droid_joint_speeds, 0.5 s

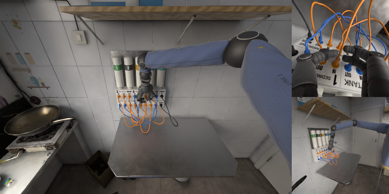R joints 110 9 -109 86 -70 5 55, 886 109 290, 28 4 -96, -38 92 -8, 11, tips 0 -17 158, 15 16 160, -15 16 160. Torso joints 713. Base. Head 7 31. Camera 147 10 772, 85 11 -52, 13 -99 0

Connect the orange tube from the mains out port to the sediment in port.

[0.06, -0.07, -0.11, 0.03, 0.00, -0.06, -0.45, 0.92, 0.000, 0.004, -0.002, 0.000, 0.000, 0.000, 0.000, 0.000, 0.000, 0.000, 0.000, 0.000, -0.002, 0.00, 0.00]
